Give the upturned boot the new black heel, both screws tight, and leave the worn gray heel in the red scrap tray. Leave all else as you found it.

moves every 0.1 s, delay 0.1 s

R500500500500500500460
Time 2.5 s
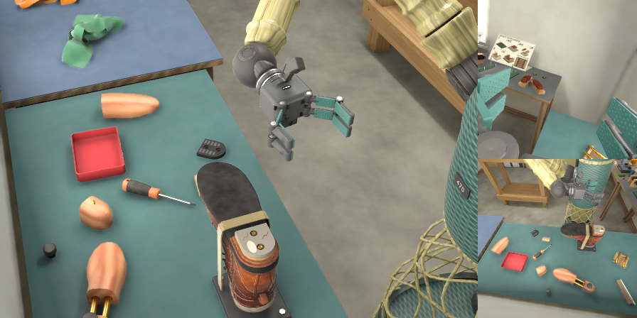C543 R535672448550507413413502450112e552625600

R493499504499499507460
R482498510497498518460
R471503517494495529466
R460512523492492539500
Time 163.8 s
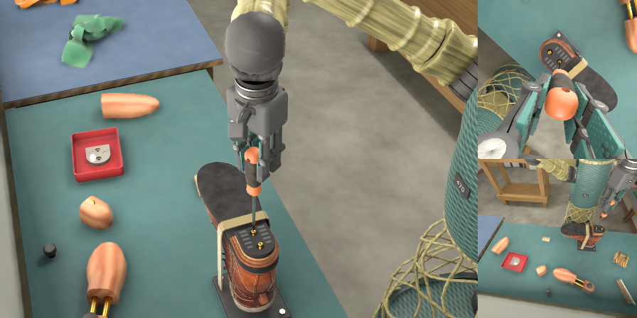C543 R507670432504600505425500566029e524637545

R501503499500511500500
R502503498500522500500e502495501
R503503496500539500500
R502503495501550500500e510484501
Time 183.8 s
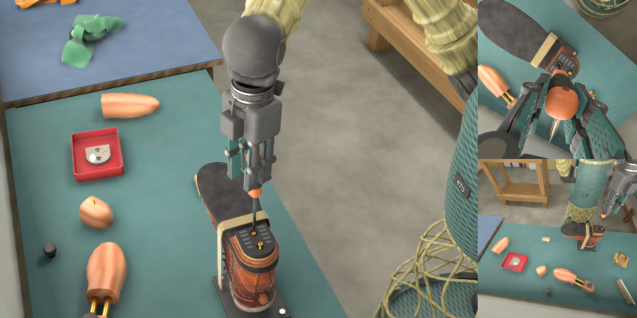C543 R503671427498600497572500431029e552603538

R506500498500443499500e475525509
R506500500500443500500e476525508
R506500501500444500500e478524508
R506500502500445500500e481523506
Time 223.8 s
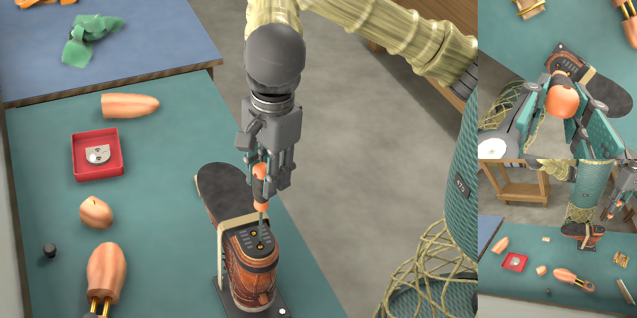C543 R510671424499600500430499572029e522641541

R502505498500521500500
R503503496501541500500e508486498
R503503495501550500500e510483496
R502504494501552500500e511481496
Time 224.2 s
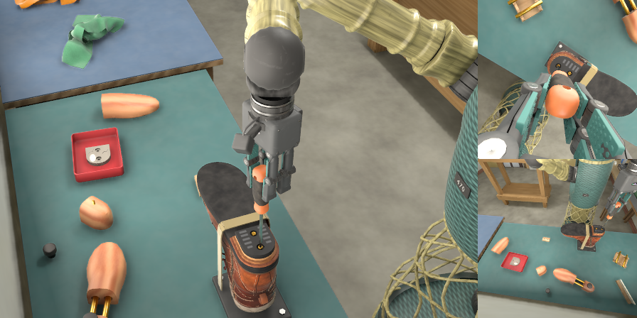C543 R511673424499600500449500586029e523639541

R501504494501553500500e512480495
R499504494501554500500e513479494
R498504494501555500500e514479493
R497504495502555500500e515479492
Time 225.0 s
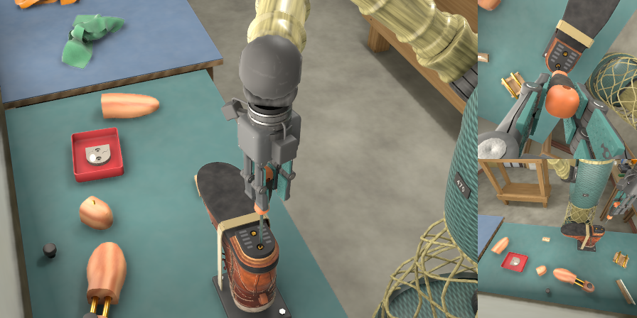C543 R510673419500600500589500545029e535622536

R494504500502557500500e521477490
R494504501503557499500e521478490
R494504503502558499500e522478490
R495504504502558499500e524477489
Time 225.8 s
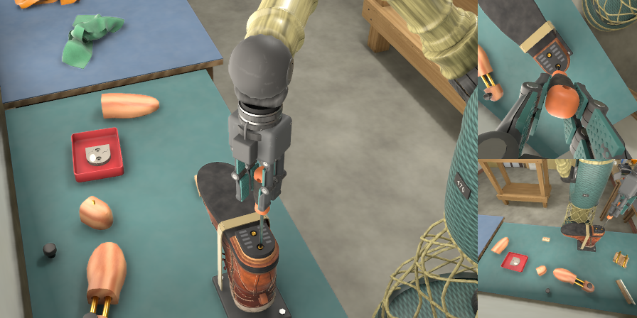C543 R506673419500600499582499443029e546610532

hold
R499500501500511500500
R498501502500524500500
R498501502500529500500e512489497
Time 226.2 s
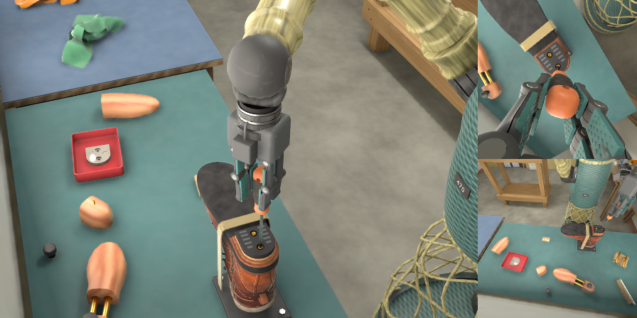C543 R506673419501600498581498442029e546609533

R499501502501528500500
R499501501501520500500
R500501500501510500500
hold
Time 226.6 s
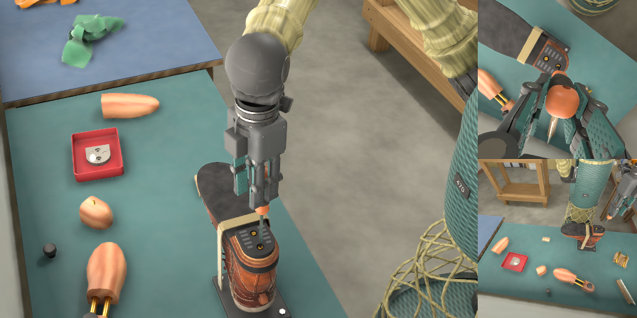C543 R506673420500600498558498419029e551605532

hold
R500497500500502500500
R500493500500499500500
R500490500
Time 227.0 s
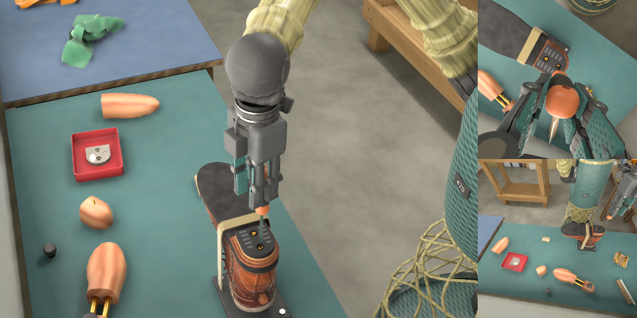C543 R506673420500600498558499418029e551605531

R499488500
R488491501500502500500e497503499
R474493504500504500500e492507498
R461500513e487511502
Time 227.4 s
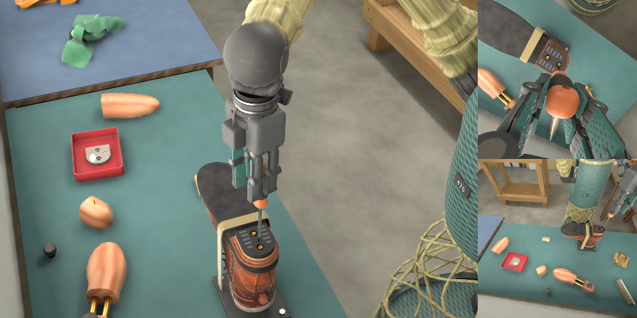C543 R504668420500600498557499418029e551605531

R454506522500499500500e483516508
R452511529499491498500e477523515
R452516534498484496500e473528521
R455520538497477495500e471532525
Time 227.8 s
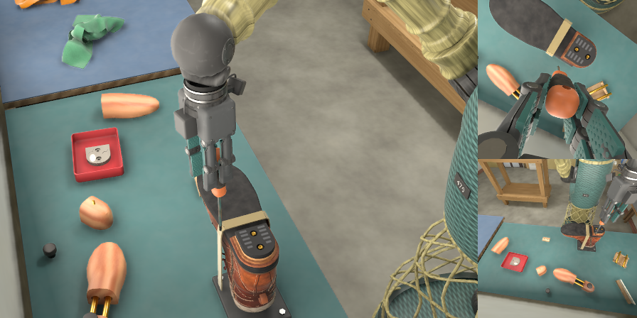C543 R485670429502600498560497420029e543612534

R458522540496471495500e471537527
R462523541494466494500
R465524543492463493500
R468525544490461492500
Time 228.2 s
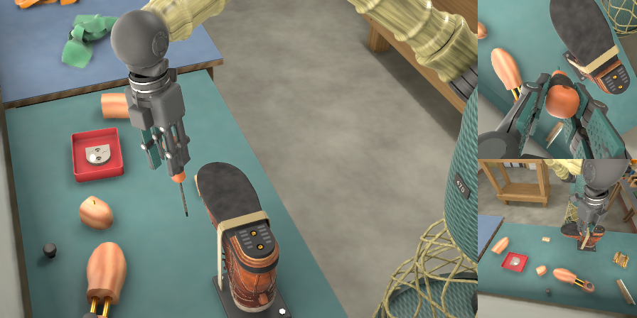C543 R466680447513599494587486452029e530628546

R471527545488460493500e477545527
R475528545486460494500e480545528
R478529546484460494500
R482530547482459494500
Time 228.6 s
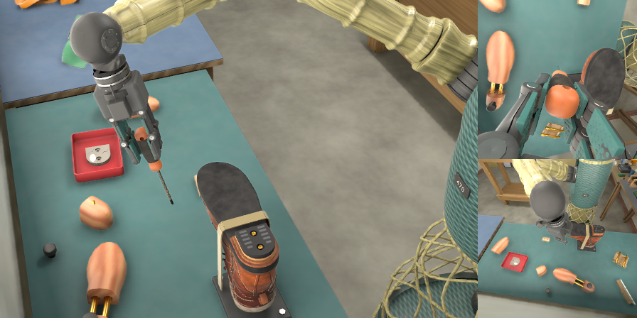C543 R453692467529595489595473513029e521647558

R486532548480459495500
R492535548479460495500e492543527
R497536547478463496500
R503536541480470497500e501526529
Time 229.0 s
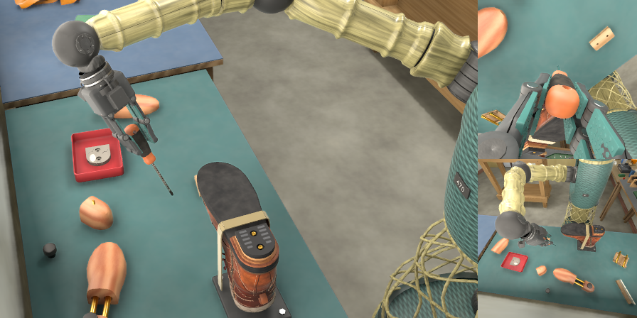C543 R447704486543589484571477567029e516665570

R509533533484477497500e504517526
R513527521490484499500
R512523511494491499500
R508512504
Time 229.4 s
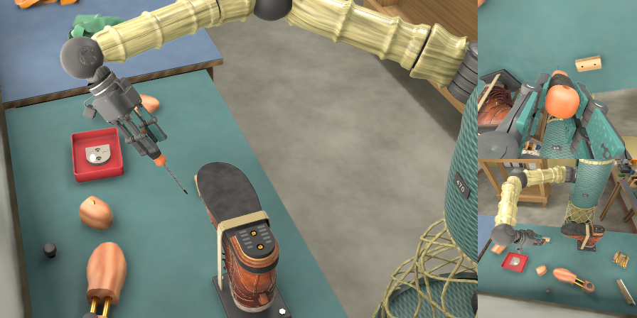C543 R450722503555582481534499594029e518675582

R503503501
hold
R500499499
R500501499
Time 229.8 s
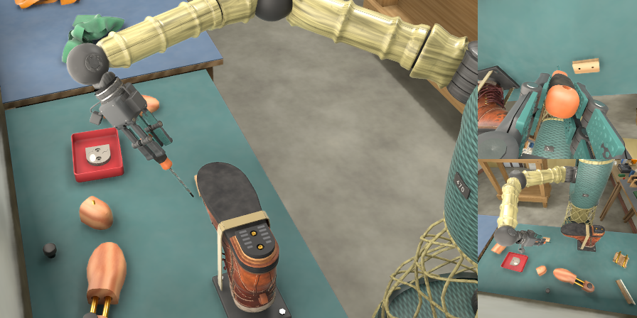C543 R452725505556581481531501595029e518677584

R500507499
R501513499
R502515498
R503513498
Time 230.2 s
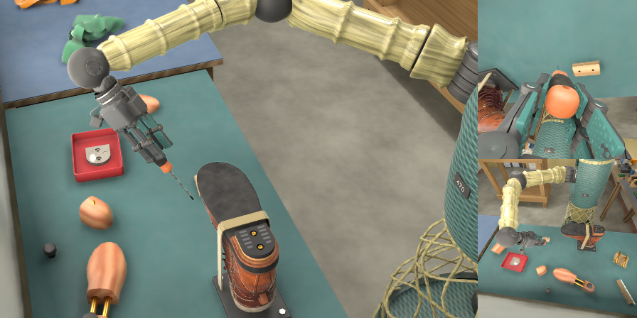C543 R452728504556581481531501595029e518678584

R501510500
R497508501
R493508502
R491509502
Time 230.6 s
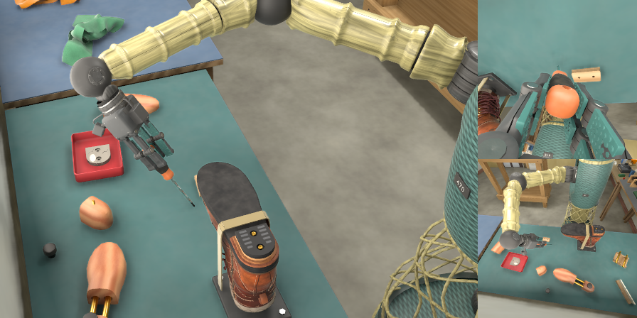C543 R452733504556581481531501595029e517680584

R491511502
R492511502502501504500
R495508501
R498505500501500502500
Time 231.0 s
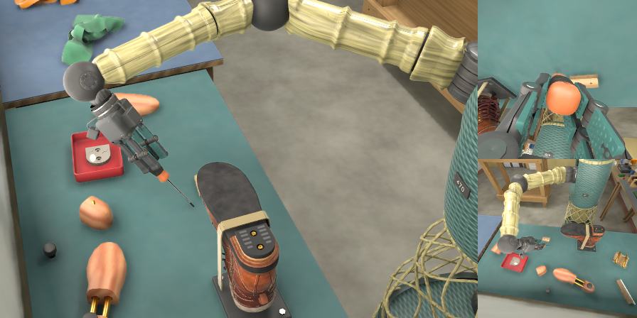C543 R448736505557580480532500595029e516682581

R500503500
hold
R501502500
R496509501
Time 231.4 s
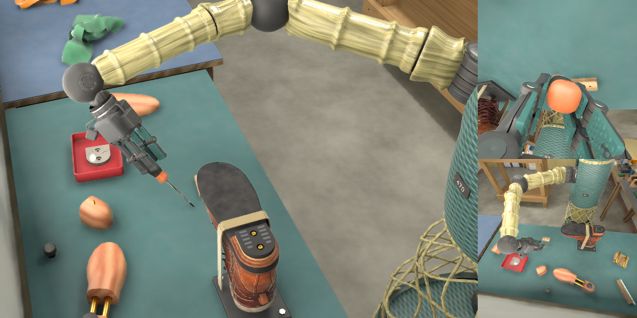C543 R447737506557580481532500595029e516683581

R490517503e496511494
R487523504
R488525504
R490523503
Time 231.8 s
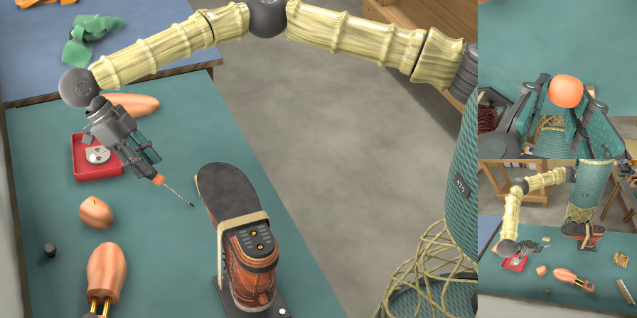C543 R443743507557580481532500595029e514686578

R492524502
R494525502
R495524501
R497518501
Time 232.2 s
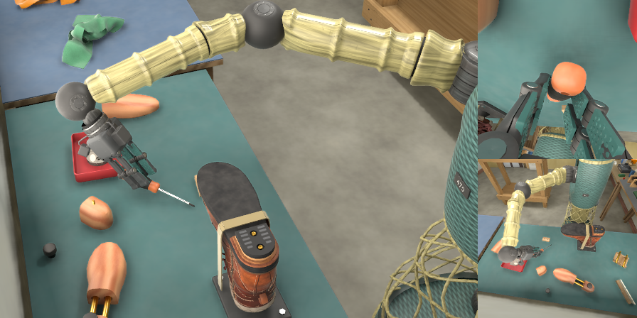C543 R440753508557580481532500595029e513691574

R498512500
R499507500
R500503500
hold
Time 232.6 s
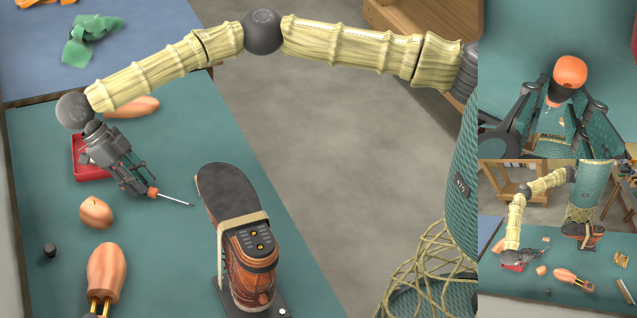C543 R439759508557580481532500595029e512694573

hold
R500501500500500501526
hold
hold
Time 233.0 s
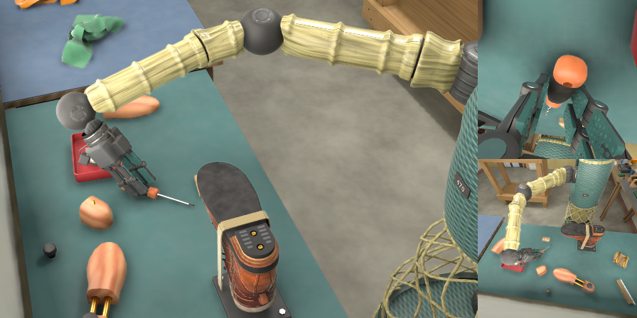C543 R439759509556580481532500595033e512694573

hold
hold
hold
R498492500501500501515e500499500
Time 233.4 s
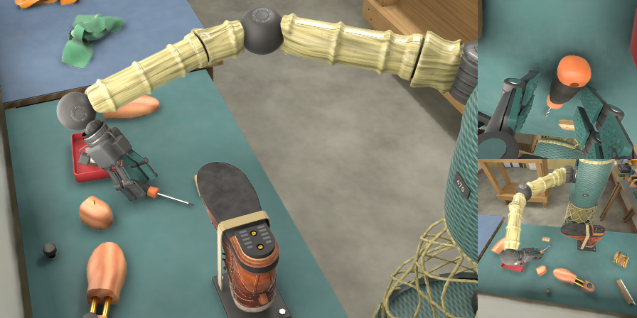C543 R439759509556581481532500595055e512694573

R495482501
R491467503501500503500
R487457504502499506500
R485451504502500508500
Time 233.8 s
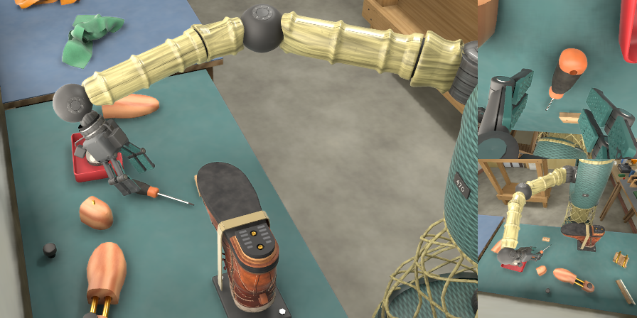C543 R436752509554582482532500595070e512691573

R485453504503500508500e502476495
R488462503502500506500
R492473502502500504500
R495485501
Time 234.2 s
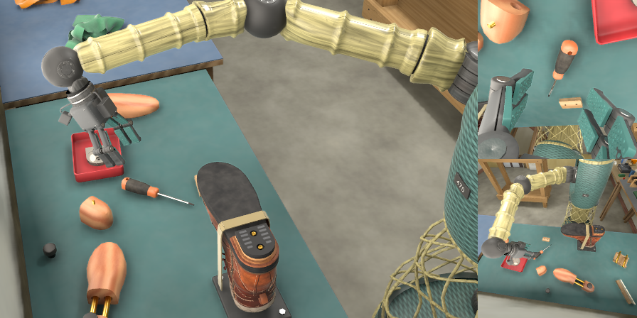C543 R430732511545588485532500595070e513680571

R499495500500500501500
hold
hold
hold
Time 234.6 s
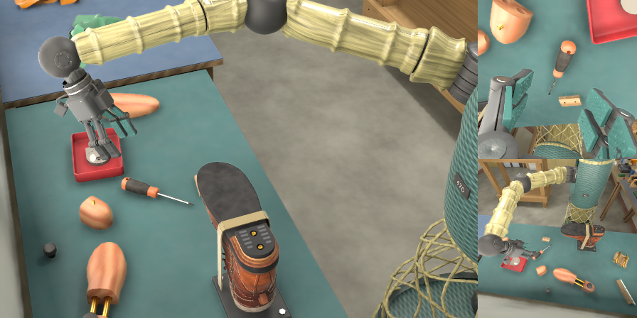C543 R429729512543589485532500595070e514678570

hold
hold
hold
hold
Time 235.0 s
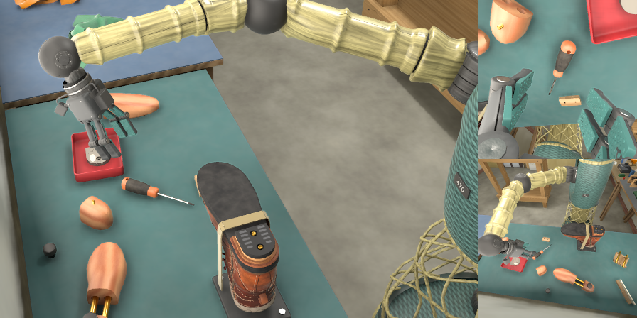C543 R429729512543589485532500595070e513678570

hold
hold
hold
hold
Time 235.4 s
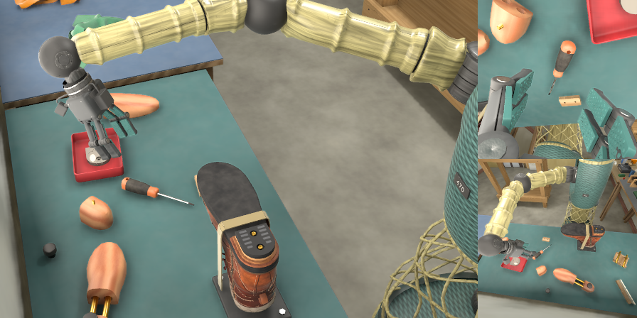C543 R429729512543589485532500595070e513678570

hold
